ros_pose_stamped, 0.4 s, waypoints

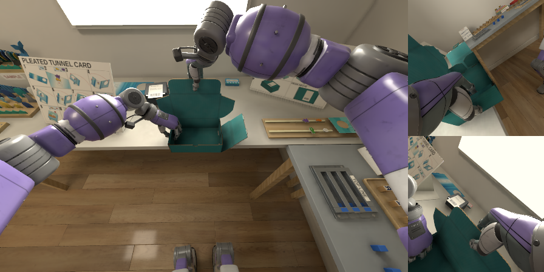R 586 -4 1038, 1 0 -100, 96 28 1, 3, tips 19 42 122, 22 63 127, 3 57 125, -12 52 121. L 518 112 837, 0 0 -100, 2 100 0, 4, tips 16 -38 123, 24 -56 124, 4 -57 125, -13 -58 121. Base. Camera 151 -5 1329, 59 -4 -80, -7 -100 0
right_pose: {position: {x: 0.5861, y: -0.0038, z: 1.0382}, orientation: {x: 0.601, y: 0.799, z: 0.004, w: 0.001}}
right_gripper: {position: 0.0028}
right_thumb: {thumb_x: 0.0193, thumb_y: 0.0423, thumb_z: 0.1219}
right_index: {index_x: 0.0215, index_y: 0.0634, index_z: 0.1269}
right_middle: {middle_x: 0.0032, middle_y: 0.0569, middle_z: 0.1247}
right_ring: {ring_x: -0.0122, ring_y: 0.0515, ring_z: 0.1207}
left_pose: {position: {x: 0.5183, y: 0.1124, z: 0.8372}, orientation: {x: -0.009, y: -1.000, z: -0.001, w: 0.001}}
left_gripper: {position: 0.0036}
left_thumb: {thumb_x: 0.0159, thumb_y: -0.0379, thumb_z: 0.1234}
left_index: {index_x: 0.0243, index_y: -0.0557, index_z: 0.1243}
left_middle: {middle_x: 0.0043, middle_y: -0.0573, middle_z: 0.1246}
left_ring: {ring_x: -0.0126, ring_y: -0.0583, ring_z: 0.1214}
base: {forward: 0.0000, left: 0.0000, turn_left: 0.000}

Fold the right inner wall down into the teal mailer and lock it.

right_pose: {position: {x: 0.5863, y: -0.0038, z: 1.0380}, orientation: {x: 0.602, y: 0.799, z: 0.002, w: 0.001}}
right_gripper: {position: 0.0541}
right_thumb: {thumb_x: 0.0152, thumb_y: 0.0100, thumb_z: 0.1246}
right_index: {index_x: 0.0208, index_y: 0.0842, index_z: 0.1259}
right_middle: {middle_x: 0.0038, middle_y: 0.0837, middle_z: 0.1257}
right_ring: {ring_x: -0.0122, ring_y: 0.0820, ring_z: 0.1215}
left_pose: {position: {x: 0.5176, y: 0.1124, z: 0.8371}, orientation: {x: -0.011, y: -1.000, z: 0.000, w: 0.002}}
left_gripper: {position: 0.0000}
left_thumb: {thumb_x: 0.0200, thumb_y: -0.0689, thumb_z: 0.1074}
left_index: {index_x: 0.0193, index_y: -0.0387, index_z: 0.1163}
left_middle: {middle_x: 0.0041, middle_y: -0.0480, middle_z: 0.1199}
left_ring: {ring_x: -0.0116, ring_y: -0.0521, ring_z: 0.1194}
base: {forward: 0.0005, left: -0.0006, turn_left: 0.001}
